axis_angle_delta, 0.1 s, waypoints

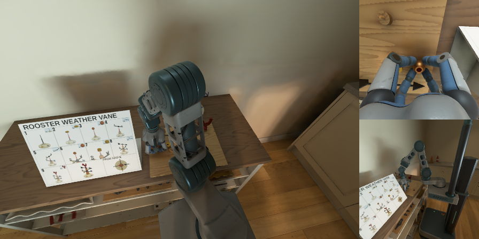R 454 163 35, 0 0 -100, 71 70 0, 25, tips 0 -22 157, 23 0 157, 0 22 157, -23 0 157. Base. Head -13 48. Camera 17 146 723, 65 -15 -75, -23 -97 0

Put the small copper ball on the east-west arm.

position: 0.2 -0.2 1.1; gripper: 1.0; thumb: 0.0 0.8 -0.3; index: -1.2 0.0 -0.5; middle: 0.0 -1.4 -0.6; ring: 1.2 0.0 -0.5
base: 0.0 0.0 0.0
head: -0.1 0.0
